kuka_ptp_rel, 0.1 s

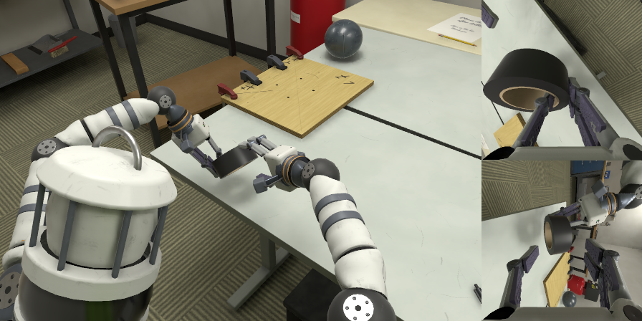R joints 134 8 84 61 -35 -37 41, 577 167 903, 19 89 -42, 4 42 91, 80. L joints -33 127 -112 71 124 71 -121, 575 302 820, 29 -41 -86, -66 57 -49, 21. Torso joints 295. Camera 69 -331 1501, 52 56 -64, 68 -73 -8

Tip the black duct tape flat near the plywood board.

R: PTP_REL {A1 1.04, A2 2.62, A3 0.45, A4 2.21, A5 -0.18, A6 -0.96, A7 0.76}
L: PTP_REL {A1 0.32, A2 1.04, A3 -0.77, A4 -2.26, A5 -2.42, A6 0.27, A7 -2.55}
L: GRIP(0.4)
